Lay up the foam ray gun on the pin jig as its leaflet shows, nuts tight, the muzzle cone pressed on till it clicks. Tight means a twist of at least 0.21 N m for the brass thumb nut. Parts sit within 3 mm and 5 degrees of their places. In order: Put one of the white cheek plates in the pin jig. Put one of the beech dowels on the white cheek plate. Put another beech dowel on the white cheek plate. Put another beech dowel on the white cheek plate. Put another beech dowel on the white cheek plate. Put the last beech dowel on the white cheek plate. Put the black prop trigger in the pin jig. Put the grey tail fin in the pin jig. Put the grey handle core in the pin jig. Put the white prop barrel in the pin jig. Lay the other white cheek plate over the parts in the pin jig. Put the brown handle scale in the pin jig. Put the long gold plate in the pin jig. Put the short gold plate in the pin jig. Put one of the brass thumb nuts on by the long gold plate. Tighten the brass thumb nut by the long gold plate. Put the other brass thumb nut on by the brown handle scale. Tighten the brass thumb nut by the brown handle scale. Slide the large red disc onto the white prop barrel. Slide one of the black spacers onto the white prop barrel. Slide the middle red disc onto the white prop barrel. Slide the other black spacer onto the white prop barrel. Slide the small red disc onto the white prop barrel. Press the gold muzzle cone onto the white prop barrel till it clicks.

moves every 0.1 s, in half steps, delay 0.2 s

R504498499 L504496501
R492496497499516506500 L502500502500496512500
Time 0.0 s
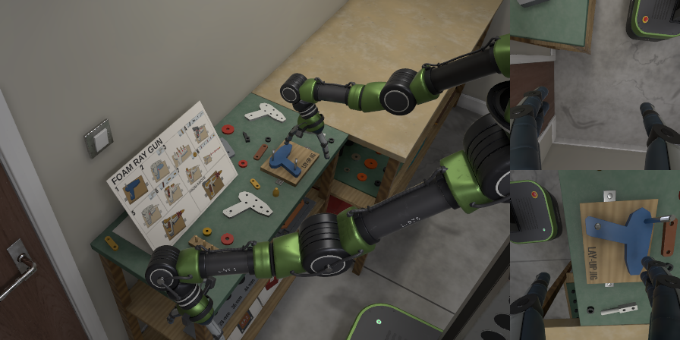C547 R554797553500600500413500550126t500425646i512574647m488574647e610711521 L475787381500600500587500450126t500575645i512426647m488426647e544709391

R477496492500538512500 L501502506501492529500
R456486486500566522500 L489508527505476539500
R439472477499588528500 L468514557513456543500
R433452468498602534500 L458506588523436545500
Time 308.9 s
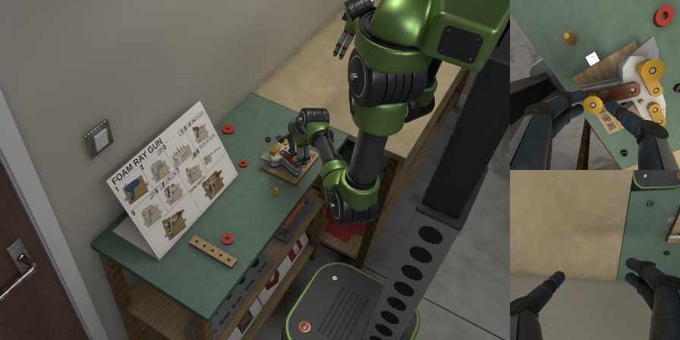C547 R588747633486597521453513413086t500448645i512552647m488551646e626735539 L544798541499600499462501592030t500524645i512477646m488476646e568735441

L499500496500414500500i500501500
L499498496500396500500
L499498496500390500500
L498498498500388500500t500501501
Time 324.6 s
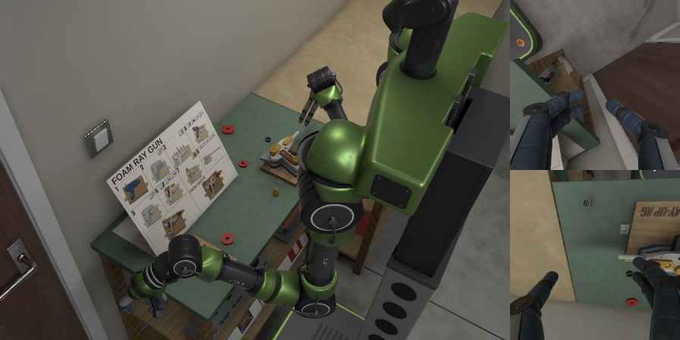C547 R559787591486597521454513412120t500431647i512568647m488567648e599775498 L438787396474597503411478461030t500524646i512476646m488477646e546775401

hold
hold
R475508502498498498500t500508500i500491500m500491500
R444516504494496497500t500512500i500488500m500488500
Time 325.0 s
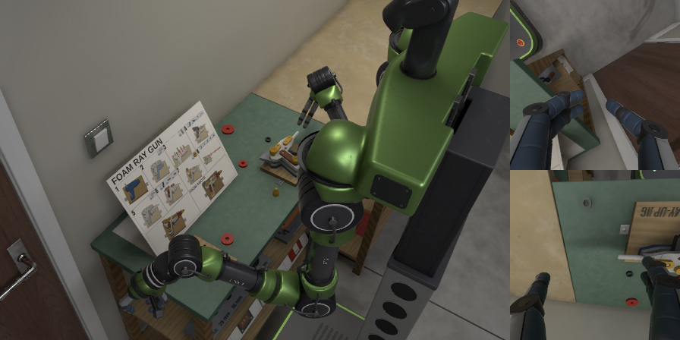C547 R559787591486597521454513412126t500425646i512574647m488574646e599775498 L438787396474597503411478461030t500524646i512476646m488477646e546775401

R409528508493494495500i500489500m500489500
R386536511493494495500t500510499i500490499m500489499
R374542511491494492500t500510500i500489500m500489500
R370542512491492492500t500511500i500489500m500488500
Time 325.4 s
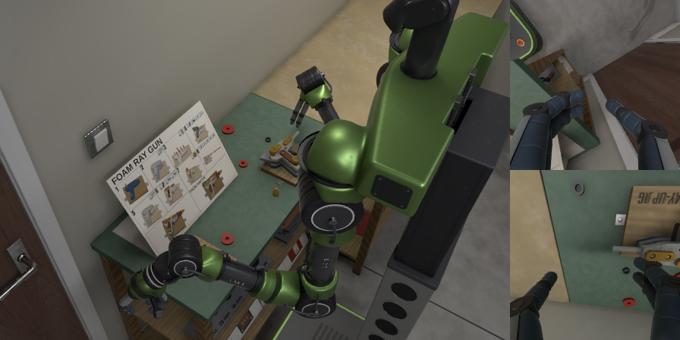C547 R546791592488598518457511410104t500438646i512560647m488559647e593775504 L438787396474597503411478461030t500524646i512476646m488477646e546775401

R370542512489492492500t500511500i500488500m500488499
R370542512489490494500t500511499i500488497m500488495
R370542512489490494500t500511494i500488492m500488490
R368542511489490494500t500512489i500488486m500489487
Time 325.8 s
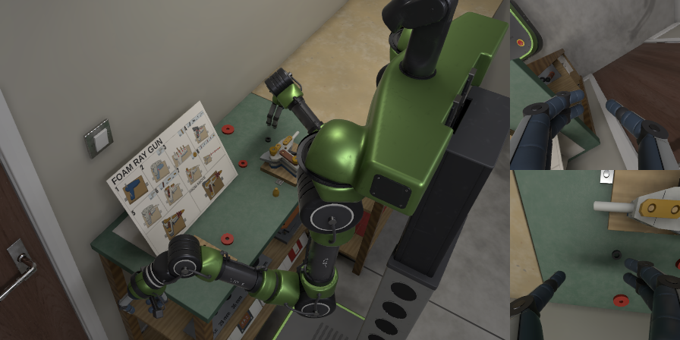C547 R524799594493599511461507408075t500452646i512545646m488544645e580771514 L438787396474597503411478461030t500524646i512476646m488477646e546775401

R368540511489492492500t500510486i500496493m500496493
R372538512491492494500t500504493i500497493m500497494
R385536510493494495500t500501498i500501500m500500499
R399534509494494497500t500502501i500497498m500497498
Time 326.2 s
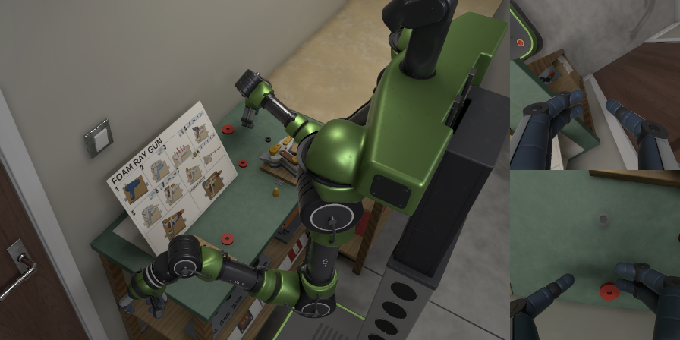C547 R501806596497600504466503406052t500465633i512535635m488534634e564763524 L438787396474597503411478461030t500524646i512476646m488477646e546775401

R420532506494496497500t500502497i500499498m500500499
R442530506496496499500t500502499i500498499m500499499
R465520502t500503499i500498500m500498500
R486510500500498500500t500500499i500500499m500501500
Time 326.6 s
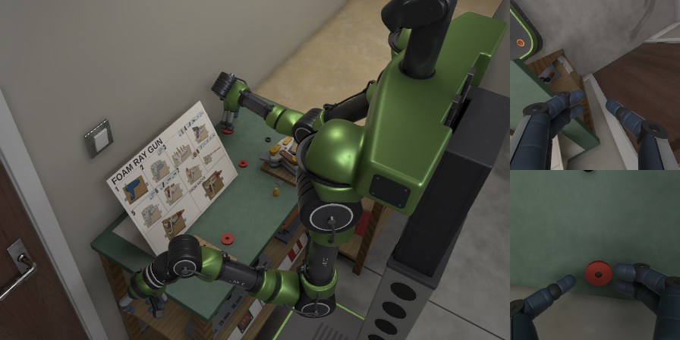C547 R486812598500600500469500405049t500467632i512533632m488532632e551753530 L438787396474597503411478461030t500524646i512476646m488477646e546775401

Rm500501500
R502498500500500500500
hold
R502498500
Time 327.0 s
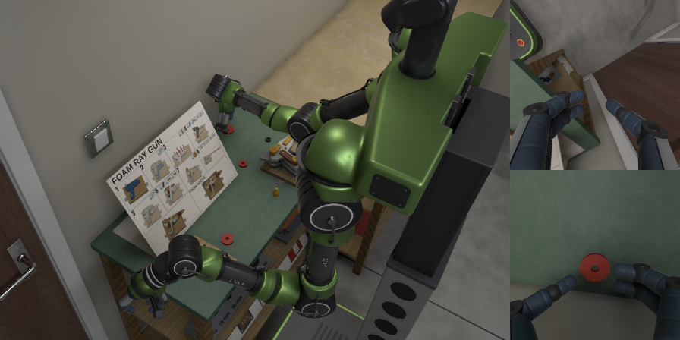C547 R483814598500600500470500405048t500467631i512532632m488533632e549751531 L438787396474597503411478461030t500524646i512476646m488477646e546775401

hold
R502508498
R504522501
R504532501
R502532500
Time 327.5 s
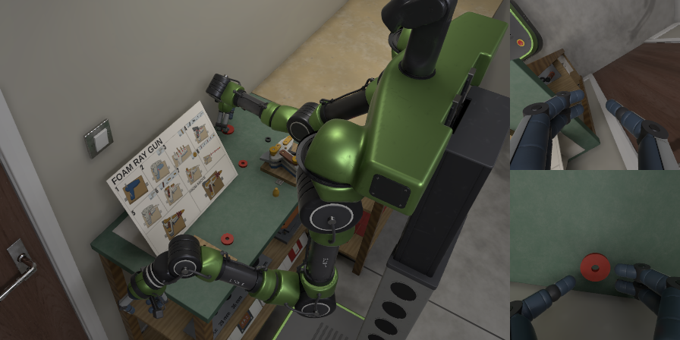C547 R483815598500600500470500405049t500467631i512532632m488533632e549751531 L438787396474597503411478461030t500524646i512476646m488477646e546775401

R502522500
hold
R502502498
hold
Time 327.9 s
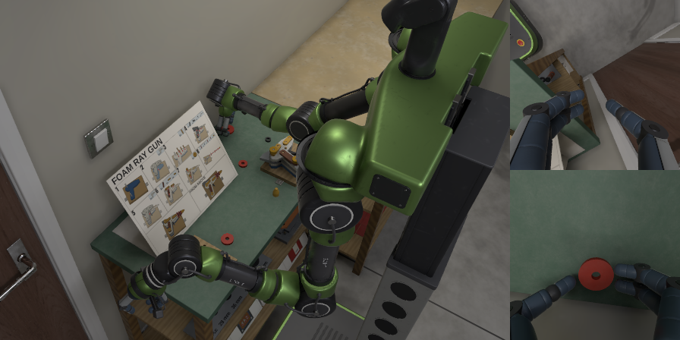C547 R484820598500600500470500405049t500467631i512532632m488533632e548750532 L438787396474597503411478461030t500524646i512476646m488477646e546775401

hold
hold
hold
R500498498
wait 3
Rt500504499i500496499m500496499
Ri500495499m500495499
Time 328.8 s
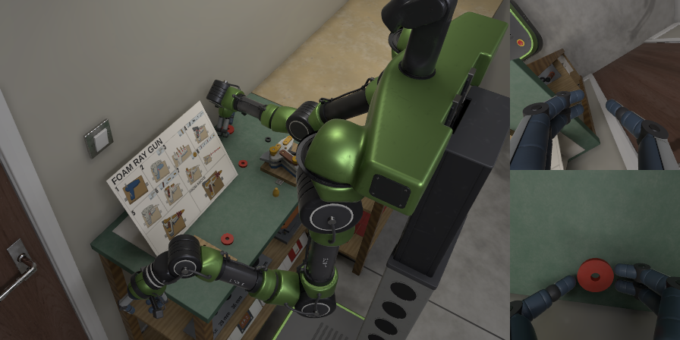C547 R483820598500600500470500405048t500467631i512532632m488533632e548750532 L438787396474597503411478461030t500524646i512476646m488477646e546775401

Rt500504499
Rt500506500i500495500m500495500
Rt500505500i500495500m500495500
Rt500505500i500495500m500495500
Rt500501500i500499500m500499500
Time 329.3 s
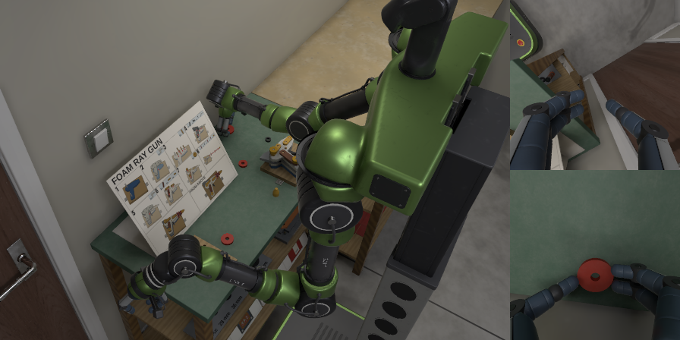C547 R483820598500600500470500405037t500473630i512527631m488527631e548750532 L438787396474597503411478461030t500524646i512476646m488477646e546775401

Rt500502499i500499499m500499499
Rt500503499i500498499m500499499
R502492500t500504499i500497499m500497499
R502484498t500503499
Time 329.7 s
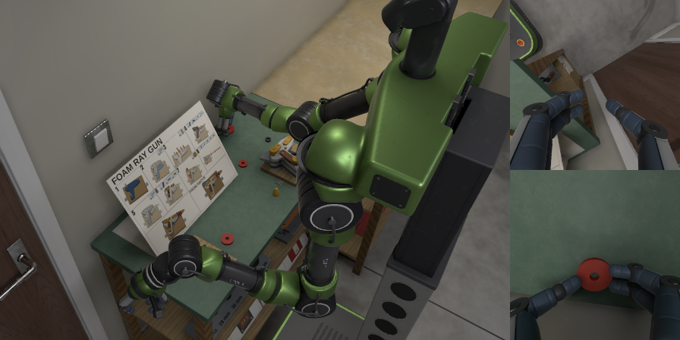C547 R483820598500600500470500405033t500475629i512526631m488525631e548750532 L438787396474597503411478461030t500524646i512476646m488477646e546775401

R502472498
R502466498
R502472500
hold
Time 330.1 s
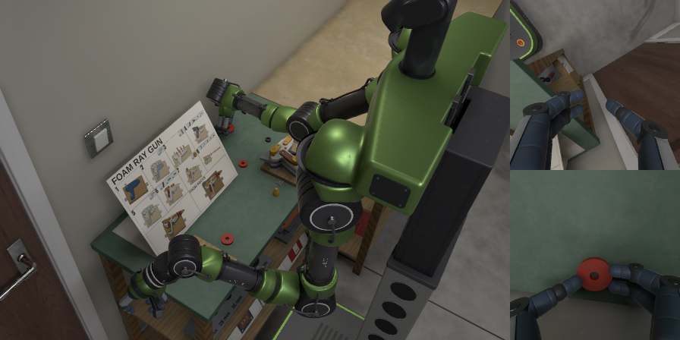C547 R483817598500600500470500405032t500475630i512525631m488524631e549751531 L438787396474597503411478461030t500524646i512476646m488477646e546775401

hold
hold
R502498498
hold
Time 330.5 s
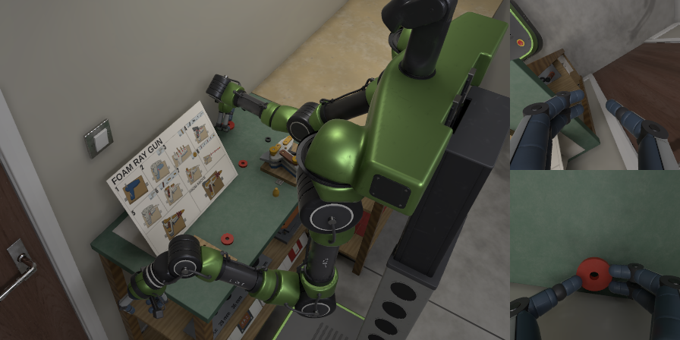C547 R483814598500600500470500405032t500475630i512525631m488524631e549751531 L438787396474597503411478461030t500524646i512476646m488477646e546775401

R505492497502508513500
R509482495507520532500
R520474491511538553500
R533468483512554571500
R544468479508568581500
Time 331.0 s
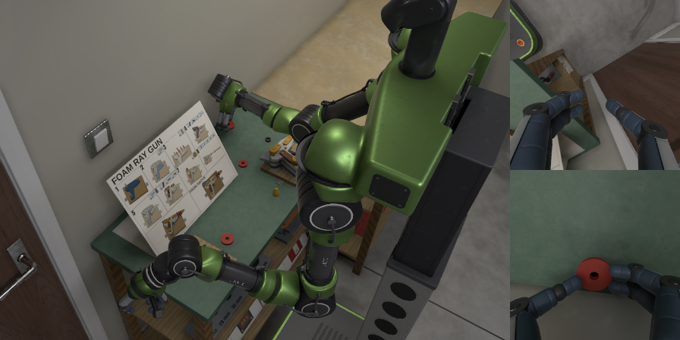C547 R484813598490599503463499407032t500475630i512525631m488524631e555757528 L438787396475597503411478461030t500524646i512476646m488477646e546775401

R549468476501576586500
R549472474493580584500
R552474472486582581500
R550476472480582578500
